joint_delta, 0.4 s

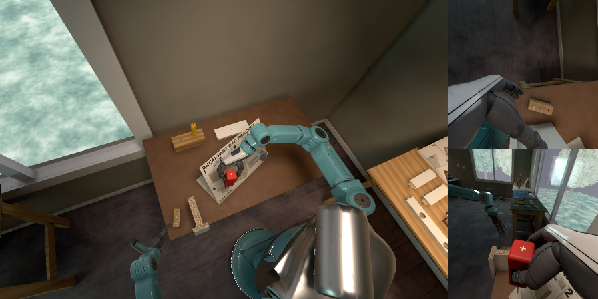R joints 90 32 -66 96 -78 64 -154, 471 1 1095, -41 39 -83, 69 73 0, 35, tips 9 22 123, 20 71 125, 5 74 126. L joints 65 74 -66 99 -87 62 -54, 515 339 918, 35 -80 -48, 2 -51 86, 96, tips 15 11 124, 21 -104 124, 4 -104 125. Torso joints 285. Base. Camera 323 258 1910, 28 -36 -89, -69 -72 7

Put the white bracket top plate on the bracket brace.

R501500501498501501498485t509543481i500471490m500482494 L500499500500499500501500t500500500m500500500 B509560376
